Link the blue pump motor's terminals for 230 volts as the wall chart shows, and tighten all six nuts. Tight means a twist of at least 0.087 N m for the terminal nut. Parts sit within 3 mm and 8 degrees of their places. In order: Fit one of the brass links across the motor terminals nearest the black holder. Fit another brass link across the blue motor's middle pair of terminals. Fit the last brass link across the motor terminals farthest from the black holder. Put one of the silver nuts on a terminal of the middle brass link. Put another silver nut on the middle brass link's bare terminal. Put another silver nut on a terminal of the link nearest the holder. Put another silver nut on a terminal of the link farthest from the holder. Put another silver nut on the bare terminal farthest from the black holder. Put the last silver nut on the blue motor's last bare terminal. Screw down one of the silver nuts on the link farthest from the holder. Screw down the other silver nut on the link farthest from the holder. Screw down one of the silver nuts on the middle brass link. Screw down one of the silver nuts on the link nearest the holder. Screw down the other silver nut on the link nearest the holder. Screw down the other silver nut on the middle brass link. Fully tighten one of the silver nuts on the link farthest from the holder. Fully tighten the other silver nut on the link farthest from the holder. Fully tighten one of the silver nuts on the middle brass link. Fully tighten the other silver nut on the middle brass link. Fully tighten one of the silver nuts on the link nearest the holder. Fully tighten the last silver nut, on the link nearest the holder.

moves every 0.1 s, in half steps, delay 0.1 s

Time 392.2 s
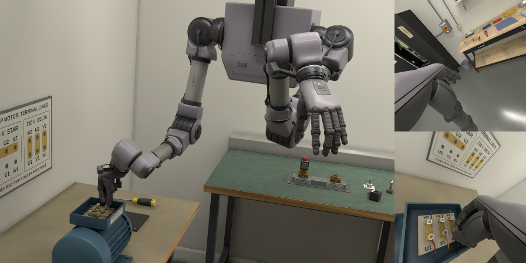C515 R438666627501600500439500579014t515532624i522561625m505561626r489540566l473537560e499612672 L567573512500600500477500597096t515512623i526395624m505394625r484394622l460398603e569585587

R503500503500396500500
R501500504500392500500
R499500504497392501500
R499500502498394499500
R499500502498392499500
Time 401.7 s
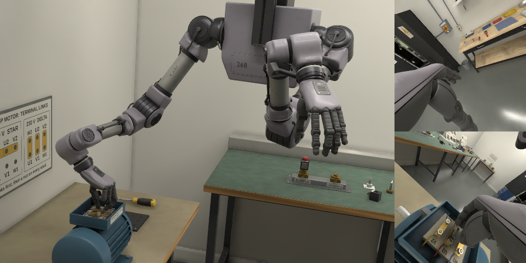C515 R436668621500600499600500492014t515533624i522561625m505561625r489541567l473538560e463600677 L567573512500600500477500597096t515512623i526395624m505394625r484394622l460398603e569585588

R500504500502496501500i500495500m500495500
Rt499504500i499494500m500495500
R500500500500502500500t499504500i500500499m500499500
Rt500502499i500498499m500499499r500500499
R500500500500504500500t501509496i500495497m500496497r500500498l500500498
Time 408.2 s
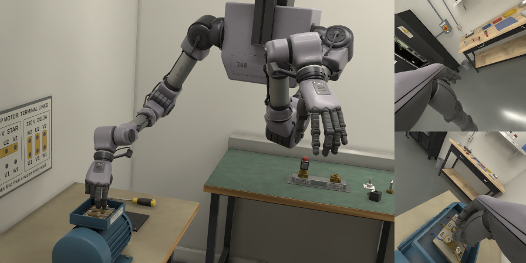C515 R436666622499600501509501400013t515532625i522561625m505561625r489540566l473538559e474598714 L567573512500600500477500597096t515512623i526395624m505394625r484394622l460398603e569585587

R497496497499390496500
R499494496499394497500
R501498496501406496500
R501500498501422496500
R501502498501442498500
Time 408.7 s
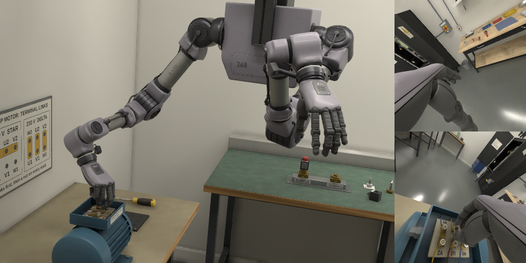C515 R436666621499600499586500449013t515533625i522561625m505561625r489540566l473538559e462598694 L567573512500600500477500597096t515512623i526395624m505394625r484394622l460398603e569585588

R502506501503458499500
R502510501503472499500
R500508500503482499500t500504500i500498500m500497500
R500506500t500506500i500495500m500495500
R500504500500496500500t500506500m500495500
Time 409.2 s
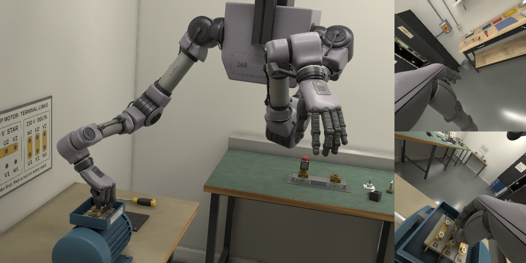C515 R436668621500600500597500477010t515534625i522560625m505559625r489540566l473538559e463600681 L567573512500600500477500597096t515512623i526395624m505394625r484394622l460398603e569585588

Rt500506500i500495500m500495500
R500500500500502500500t500501499i500499500
Rt501508497i500497499m500497498
R500500500500504500500t502515494i499493497m500494496r500500497l500500498
R500500500500510500500t502522491i499490496m500492495
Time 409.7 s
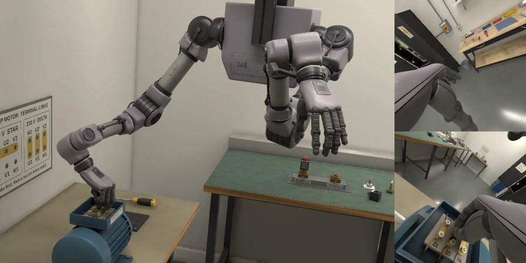C515 R436668621500600500597500477003t515537625i521556626m505555625r489540566l473538559e463600680 L567573512500600500477500597096t515512623i526395624m505394625r484394622l460398603e569585587

R500500500500522500500r500500497l500500497
R502500501500536500500t502520492m500492496r500500497
R501500503500552500500l500500498
R501500503500568500500r500500497l500500498
R503500503500580500500
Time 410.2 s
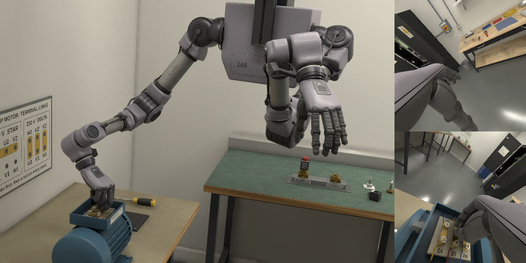C515 R436669621500600500584500446000t515540624i521556625m505555625r489540561l473538556e462599689 L567573512500600500477500597096t515512623i526395624m505394625r484394622l460398603e569585587

R504500501500586500500t502518493r500501497l500501498
R504500501500592500500
R504500499500594500500i499490496r500501498l500501498
R504500499497594501500
R504500499497592501500r500501499l500501498
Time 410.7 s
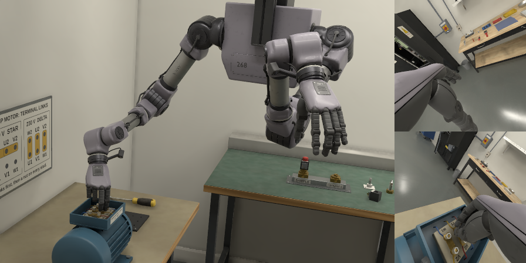C515 R436669621500600501518501402000t515540624i521556625m505555625r488541557l473539553e468597710 L567573512500600500477500597096t515512623i526395624m505394625r484394622l460398603e569585587

R503500497500592500500
R503500497500592500500
R503500497499594502500m500491495r500501499l500501499
R501500496501592503500
R500500494502592501500
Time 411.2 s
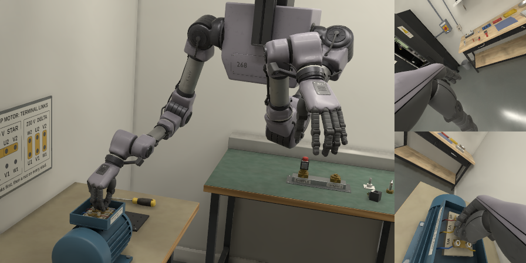C515 R437669621500600500437500422000t515540624i521556625m505555625r488542556l472540551e491606710 L567573512500600500477500597096t515512623i526395624m505394625r484394622l460398603e569585587

R500500494500594500500
R499500496499594502500
R499498496502592501500
R498498495502594501500
R498500495502594501500
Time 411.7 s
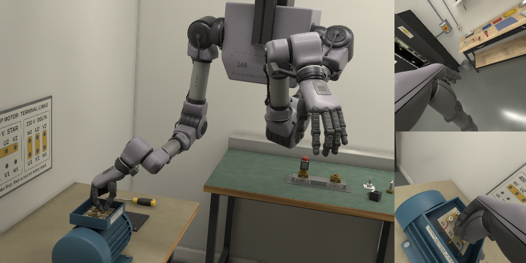C515 R437669620501600500400501498000t515540624i521555625m505555625r488543556l472540551e505613692 L568573512500600500477500597096t515512623i526395624m505394625r484394622l460398603e569585588

R497498497500592500500
R497498497500594500500
R497498497502592501500
R496498499502588501500
R496498501502580501500t502512496i499494498m500494498
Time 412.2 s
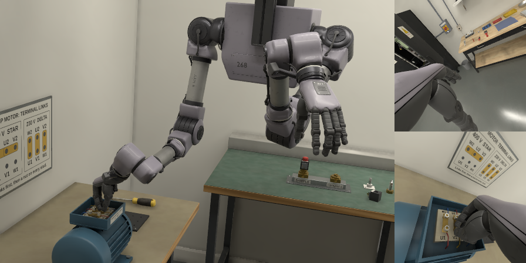C515 R436669620500600500432500574000t515540624i521555625m505555625r488543556l472540551e501612670 L568573512500600500477500597096t515512623i526395624m505394625r484394622l460398603e569585588

R496498501502566501500t500503499i500499499m500499499
R497498501500550500500t500499500i500501500m500501500
R499498502500534500500
R499498502503522499500i500501500m500501500
Rt500500499i500501500m500501500
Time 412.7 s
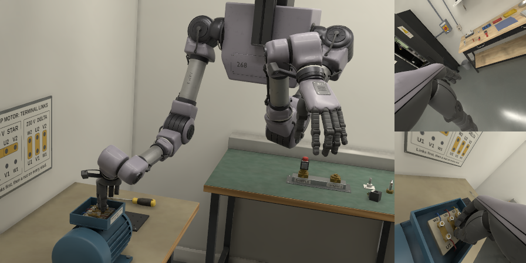C515 R436669620500600500475500597005t514537625i521557625m505556625r488543556l472540551e493609659 L567573512500600500477500597096t515512623i526395624m505394625r484394622l460398603e569585588

Rt500498500i500504500m500504500
R499500502500500500500t501497500m500504500
Rt501497500m500503500
R500500500m500501500r500500501l500500501
Rt500499500r500499505l500499504
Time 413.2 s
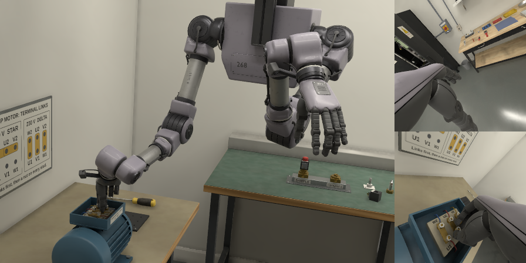C515 R435668620500600500478500598012t515534624i522561625m505561625r488543556l472540551e492608658 L567573512500600500477500597096t515512623i526395624m505394625r484394622l460398603e569585587

Rl501497505
Rr500499505l501498506
Rr500499505
R500498500500498500500r500499505l500500504
R500494500500494500500r500499504
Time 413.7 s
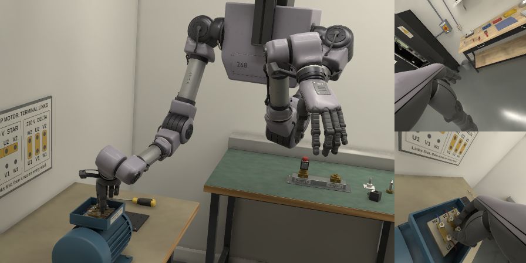C515 R435668620500600500478500597013t515533624i522561625m505561625r489541563l473538557e492608658 L568573512500600500477500597096t515512623i526395624m505394625r484394622l460398603e569585587

R502490501500486500500
R503490499500476500500
R503490499500464500500
R503494499500448500500
R502498501500432500500
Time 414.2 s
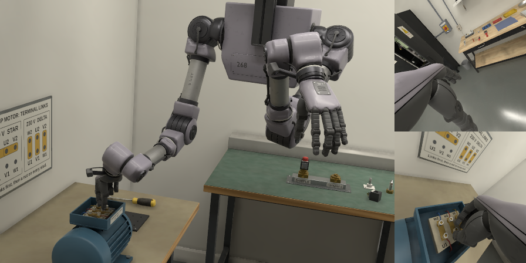C515 R436666620500600500456500590013t515533624i522561625m505561625r489540566l473538560e495610661 L567573512500600500477500597096t515512623i526395624m505394625r484394622l460398603e569585587

R504500501498416499500
R502500501498404499500
R503500503499400502500
R501500503499400502500
R501500504498398499500
